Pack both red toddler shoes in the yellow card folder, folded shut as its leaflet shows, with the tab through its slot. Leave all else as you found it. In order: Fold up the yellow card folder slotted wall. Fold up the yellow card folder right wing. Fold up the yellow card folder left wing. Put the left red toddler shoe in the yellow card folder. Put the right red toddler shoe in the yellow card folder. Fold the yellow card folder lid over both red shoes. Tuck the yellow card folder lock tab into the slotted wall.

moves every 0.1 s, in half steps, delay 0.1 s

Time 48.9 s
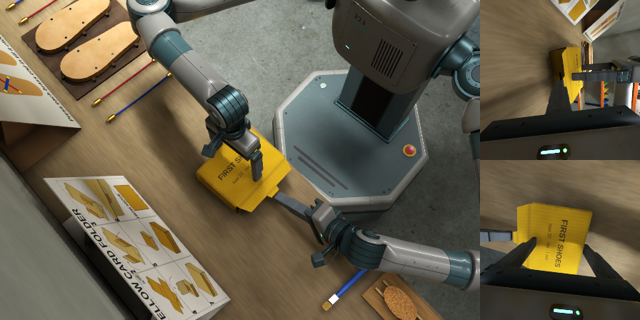C568 R503839385508599493427511567120e453785460 L527839363435547560466412532000e655821316

L489504513
L491512511
L489518513
L485516515
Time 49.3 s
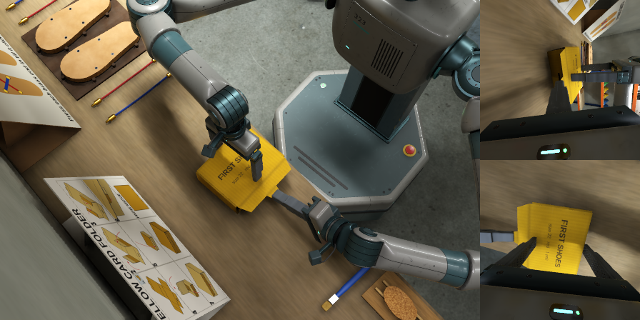C568 R503839385508599493427510567120e453785460 L526839364435547560465412532000e653821316

L482510520
L480500522
L482492520
L487488515
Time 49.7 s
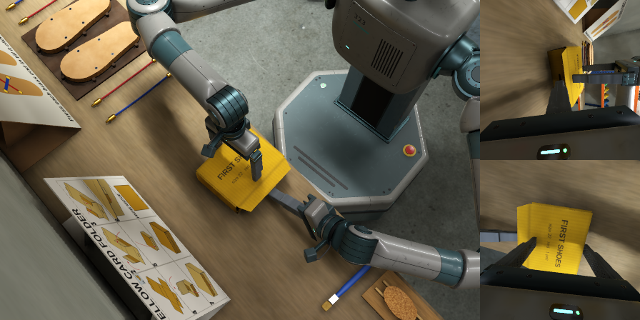C568 R503839385508599493427510567120e453785460 L524841366435547560465412532000e651822316

L493492509
L502508502
L511522493500500500500
L523516482496500494500e518490497
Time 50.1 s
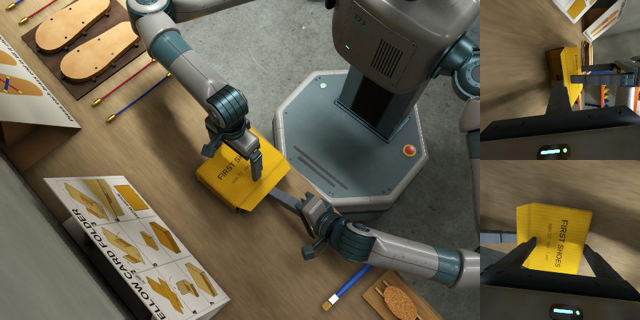C568 R503839385508599493427510567120e453785460 L523841367435547560465412532000e650822316

L530494473491500489500
L517464487487500485500
L496450504487500485500
L483466517489500489500
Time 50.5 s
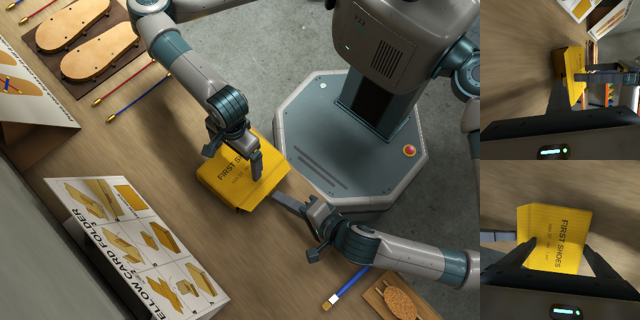C568 R503839385508599493427510567120e453786460 L526840364438553558461415536000e652819315

L480494520
L483518517
L487534515
R502496502 L487538515
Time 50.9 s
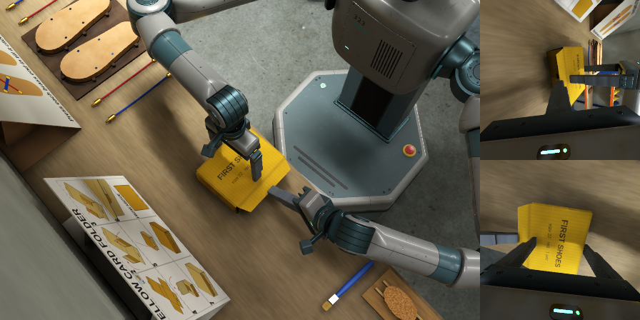C568 R503839385508599493427510567120e453786460 L524839366440558556458418539000e646814314

R502492502 L485540517
R504492502 L487526515
L491510513
R502494502 L491500511
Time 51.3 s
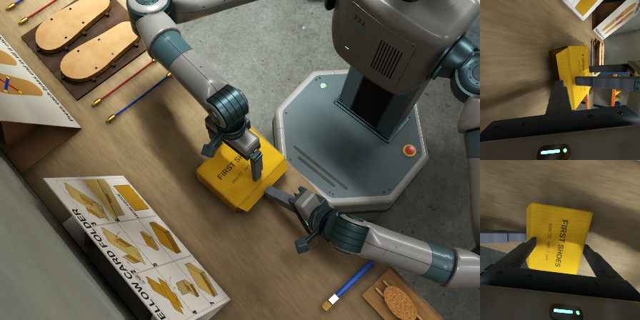C568 R503838385507599493427510567120e453785460 L522843368440557556458418539000e645817314

L489498513
L487496515
L485496515
L487498515
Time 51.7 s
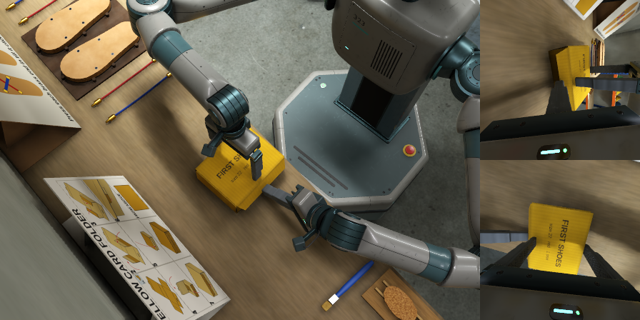C568 R503838386507600494427509567121e453785460 L520844369440558555457418539000e643817314

R504500498 L487500515
R504504498 L489502515
R504506498 L491502513
R504508500 L493502511
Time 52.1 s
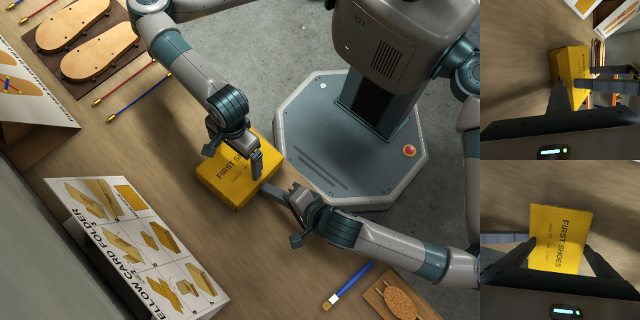C568 R503838385507600494427509567122e453785460 L519844370440558555457419539000e641818314

R504508500 L495502508
hold
hold
hold
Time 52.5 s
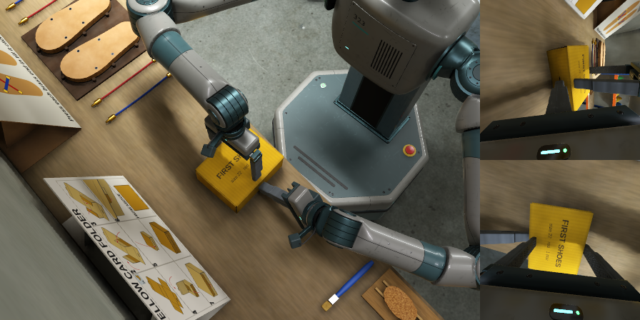C568 R503839386507600494427510567121e453786460 L519845371440558555457419539000e641818314

R506474498500500500507 L521476484498500498500
R502446502 L545452464491500493500
R482422520498500498500 L569426454483500483500e533420485
R457416544496500496500 L581416457476500474540e523400484
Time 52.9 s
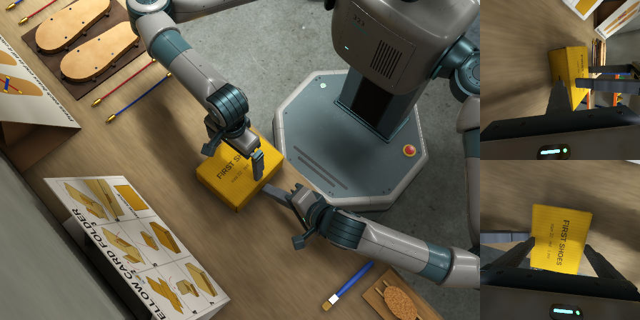C568 R503833386508599493427510567128e453782460 L523840367442562553454421542000e644813313

R437418561496500494500 L581410465471500468540e513386485
R425422570494500495500e476476594 L582410469469500464540
R423424570494500495500e478474600 L582410471469500464540
R427426568496500494500 L580414471469502466540
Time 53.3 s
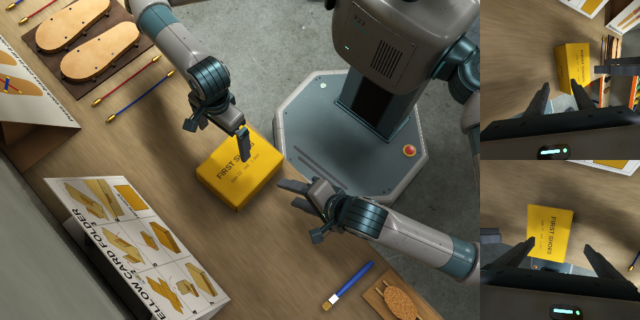C568 R494822394510599491427514567128e450779470 L534828362452576544444435551069e646800312

R450446550 L560434479478502474540
R470466531 L537460489487502485533
R489488513500500498500
L506494498498500496500
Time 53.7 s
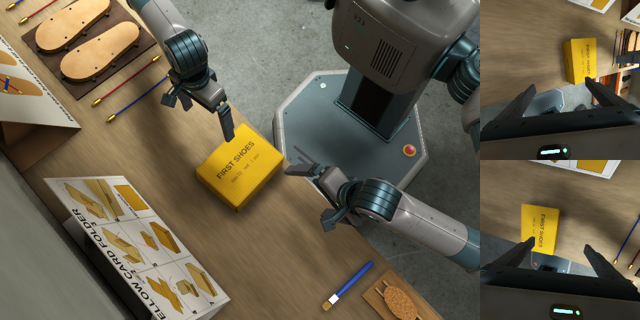C568 R485814401513599489427517566128e448776483 L543818358463586534437449559128e646786311

hold
L502498502
hold
hold
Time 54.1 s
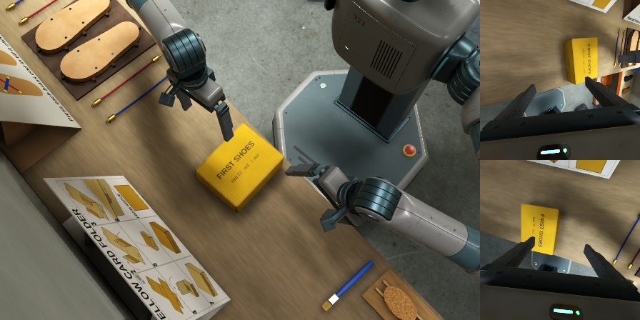C568 R485814401513599489427517567128e448776483 L543818358464587534436450559128e645786311

hold
hold
hold
hold
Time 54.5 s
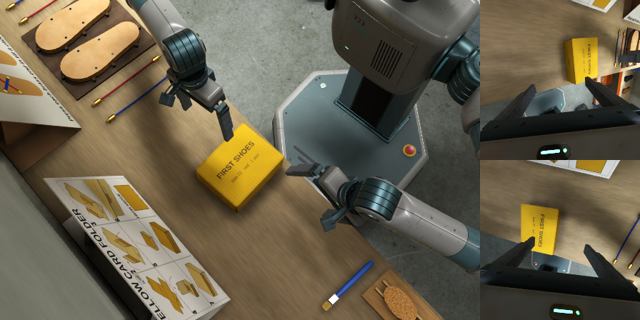C568 R485814401513599489427517567128e448776483 L543818358464587534436450559128e645786311

hold
hold
hold
hold
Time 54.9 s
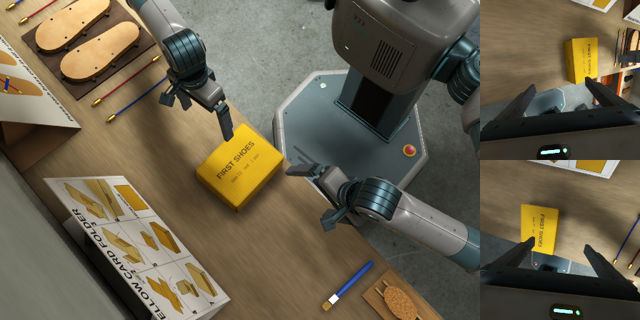C568 R485814401513599489427517567128e448776483 L543818358464587534436450559128e645786311

done
